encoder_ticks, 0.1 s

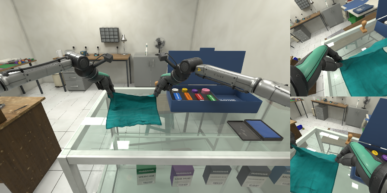R joints 101 27 -92 62 -86 46 -135, 693 -52 89, 0 50 -87, 100 1 0, 0, tips 7 45 124, 18 44 123, 6 46 63, -10 43 56, -22 42 51. L joints 104 36 -95 67 89 -54 40, 686 158 88, 1 -31 -95, -100 -2 0, 0, tips 15 -40 125, 24 -50 125, 7 -50 126, -10 -43 56, -22 -42 51. Torso joints 289. Base. Head 0 23. Camera 129 0 367, 89 0 -46, 0 -100 0
3194,2357,996,2758,1066,2576,513,0,7,45,124,18,44,123,6,46,63,-10,43,56,-22,42,51,3232,2462,971,2810,3059,1436,2503,0,15,-40,125,24,-50,125,7,-50,126,-10,-43,56,-22,-42,51,289,0,0,2048,2047,2310

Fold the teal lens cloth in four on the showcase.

3211,2425,956,2884,1014,2519,582,0,17,65,118,21,29,116,6,44,63,-10,44,56,-21,42,51,3243,2534,950,2953,2979,1474,2608,0,16,-56,120,22,-43,122,6,-42,122,-10,-43,56,-21,-41,51,292,0,0,2048,2047,2310
